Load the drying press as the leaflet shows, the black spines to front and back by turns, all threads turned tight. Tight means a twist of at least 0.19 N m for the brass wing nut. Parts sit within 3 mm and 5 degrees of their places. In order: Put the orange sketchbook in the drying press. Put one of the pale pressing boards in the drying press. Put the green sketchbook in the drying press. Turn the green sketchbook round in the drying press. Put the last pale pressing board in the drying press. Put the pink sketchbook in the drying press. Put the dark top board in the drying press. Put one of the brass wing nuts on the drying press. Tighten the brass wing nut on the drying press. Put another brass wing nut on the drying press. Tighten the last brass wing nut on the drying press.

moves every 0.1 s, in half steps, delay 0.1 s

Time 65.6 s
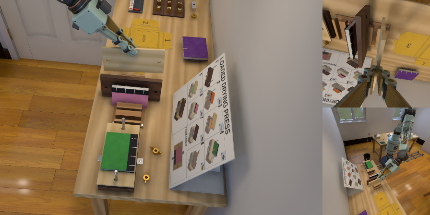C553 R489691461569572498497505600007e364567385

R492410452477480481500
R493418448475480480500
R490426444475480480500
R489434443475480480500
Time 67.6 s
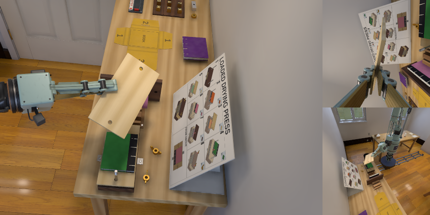C553 R476677393591516539470590533007e380550346

R492586445478476479500
R494588449478476479500
R493594451479476477500
R494596454481478478500
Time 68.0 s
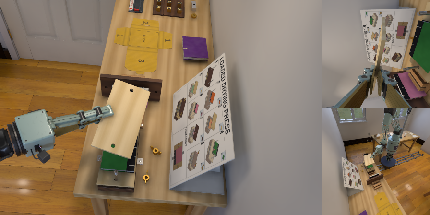C553 R473695382585510552481597513007e403571336

R496592462485482483500
R496578472489486488500
R499554483
R503530492497498498500
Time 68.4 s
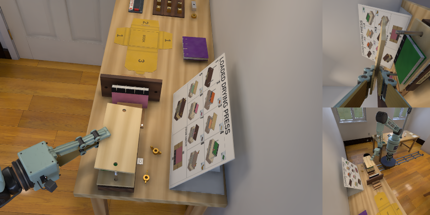C553 R472713375579507561491600501007e417591327

R501510498497500501500
hold
R500500500
hold
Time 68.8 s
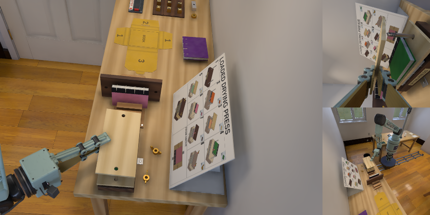C553 R472715374579507561491600500007e418591327

hold
R500504500
R500508500
R500512500
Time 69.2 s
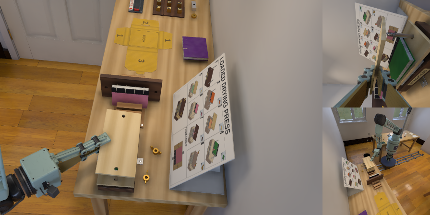C553 R472716374579507561491600500007e418592327

R501514498
R501514498
R500508500
hold
